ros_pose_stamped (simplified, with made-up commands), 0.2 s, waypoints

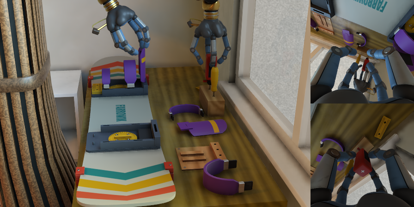R 642 208 201, 2 -2 -100, 100 -4 2, 59, tips 0 -40 179, 39 0 179, 0 40 179, -40 0 179. L 331 130 288, 51 -13 -85, -75 42 -51, 49, tips 0 34 179, 36 0 179, 0 -34 179, -35 0 179. Base. Camera 233 -1560 743, 9 92 -38, 99 -10 -1
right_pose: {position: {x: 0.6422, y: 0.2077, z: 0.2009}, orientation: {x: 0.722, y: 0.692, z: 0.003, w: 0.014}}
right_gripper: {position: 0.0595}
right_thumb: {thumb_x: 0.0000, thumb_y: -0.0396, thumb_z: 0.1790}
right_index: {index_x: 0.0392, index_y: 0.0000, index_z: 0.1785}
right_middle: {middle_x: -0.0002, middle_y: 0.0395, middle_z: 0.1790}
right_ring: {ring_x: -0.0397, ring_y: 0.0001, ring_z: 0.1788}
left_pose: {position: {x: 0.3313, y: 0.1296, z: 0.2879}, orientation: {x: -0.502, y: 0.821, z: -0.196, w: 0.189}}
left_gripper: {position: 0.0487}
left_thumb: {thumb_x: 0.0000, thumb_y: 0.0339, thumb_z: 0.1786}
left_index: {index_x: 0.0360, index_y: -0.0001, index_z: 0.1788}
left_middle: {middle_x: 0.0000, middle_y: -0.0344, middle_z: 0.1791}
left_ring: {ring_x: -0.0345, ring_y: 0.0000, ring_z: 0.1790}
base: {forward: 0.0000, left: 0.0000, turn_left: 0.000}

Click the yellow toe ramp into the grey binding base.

right_pose: {position: {x: 0.6424, y: 0.2058, z: 0.2342}, orientation: {x: 0.719, y: 0.695, z: 0.003, w: 0.014}}
right_thumb: {thumb_x: 0.0000, thumb_y: -0.0394, thumb_z: 0.1790}
right_middle: {middle_x: -0.0004, middle_y: 0.0397, middle_z: 0.1789}
right_ring: {ring_x: -0.0395, ring_y: 0.0003, ring_z: 0.1788}
left_pose: {position: {x: 0.3359, y: 0.1675, z: 0.2876}, orientation: {x: -0.509, y: 0.814, z: -0.179, w: 0.215}}
left_gripper: {position: 0.0297}
left_thumb: {thumb_x: 0.0000, thumb_y: 0.0239, thumb_z: 0.1786}
left_index: {index_x: 0.0240, index_y: -0.0001, index_z: 0.1788}
left_middle: {middle_x: 0.0000, middle_y: -0.0234, middle_z: 0.1791}
left_ring: {ring_x: -0.0235, ring_y: 0.0000, ring_z: 0.1790}
base: {forward: -0.0001, left: 0.0002, turn_left: 0.000}
